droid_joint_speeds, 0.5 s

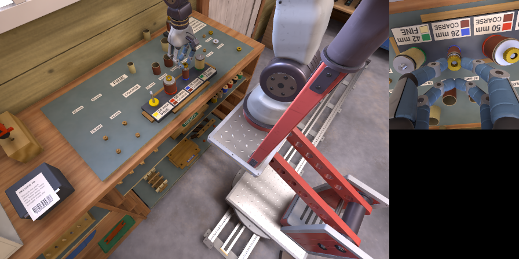R joints -6 15 133 0 32 -78, 662 38 938, 0 0 -100, 11 99 0, 17, tips 18 -16 146, 18 17 146, -18 6 142, -18 -5 142. Torso joints 408. Base. Camera 228 465 1444, 32 -38 -87, -75 -66 1

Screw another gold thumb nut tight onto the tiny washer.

[0.07, -0.05, 0.07, 0.00, -0.03, 2.03, 0.98, 0.000, -0.002, 0.003, 0.000, 0.004, 0.002, 0.000, 0.005, 0.004, 0.000, -0.005, 0.003, 0.000, 0.000, 0.000, 0.000]
